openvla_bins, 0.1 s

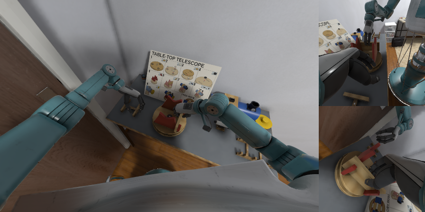R 115 50 614, 4 39 92, -93 -33 18, 14, tips 15 32 124, 24 61 125, 6 61 126. L -127 22 602, 7 93 36, -99 11 -7, 30, tips 15 -24 124, 24 -69 125, 6 -69 125. Base. Camera 654, 0 -56 -83

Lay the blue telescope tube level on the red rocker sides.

130 124 121 128 130 132 96 128 127 128 128 130 128 128 130 128 128 128 128 128 128 128 81 128 128 128 128 128 128 128 128 128 128 128 128
